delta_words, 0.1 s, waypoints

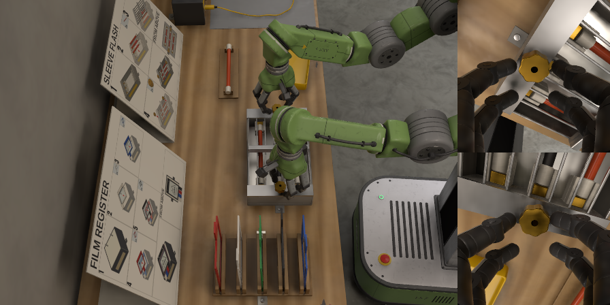R 74 1271 984, 0 100 -1, -96 0 -29, 33, tips 18 -25 147, 18 24 146, -18 24 147, -18 -24 146. L 91 1271 728, 0 100 0, -51 0 86, 33, tips 18 25 147, 18 -25 147, -18 -24 146, -18 24 146. Base. Camera 1349, -4 84 54, 100 4 0

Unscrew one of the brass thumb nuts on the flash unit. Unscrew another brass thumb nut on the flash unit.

R right 11 up 1 near 2 cw 41i500500501m500500500r500500500 L right 1 up 1 near 11 cw 39 open 1t500501500i500500499m500500500r500500500 B500500500
